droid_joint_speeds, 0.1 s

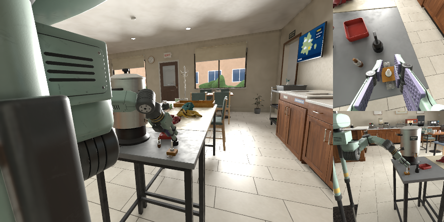R joints -79 99 82 142 118 66 -67, 686 15 102, 69 -8 -72, -11 -99 0, 25. Torso joints 606. Base. Camera 58 -264 338, 89 42 -18, 42 -91 -5

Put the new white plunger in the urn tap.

[0.02, -0.07, 0.15, 0.02, 0.17, -0.01, -0.05, 0.79, -0.002, 0.000, 0.000, 0.00]
